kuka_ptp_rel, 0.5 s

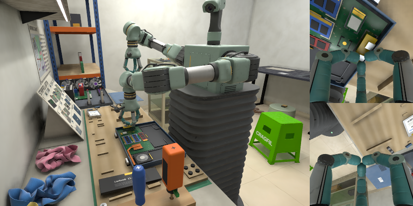R joints 128 62 -104 127 -103 117 -95, 349 -290 275, 0 0 -100, 50 -86 0, 5, tips 0 -10 133, 9 5 133, -9 6 133. L joints 87 -1 -101 90 -121 94 32, 432 -93 43, 0 0 -100, 86 -51 0, 12, tips 0 15 132, 11 -6 132, -12 -7 133. Torso joints 334. Base. Camera 657 737 467, -37 -87 -33, -92 40 0

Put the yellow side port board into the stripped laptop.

R: GRIP(5.3)
L: PTP_REL {A1 -0.91, A2 -0.06, A3 -0.54, A4 -0.34, A5 -0.57, A6 -0.71, A7 0.22}
L: GRIP(0.0)
L: SET_index({index_x 1.0, index_y -0.1, index_z 1.0})
L: SET_middle({middle_x -0.1, middle_y 1.0, middle_z 0.1})
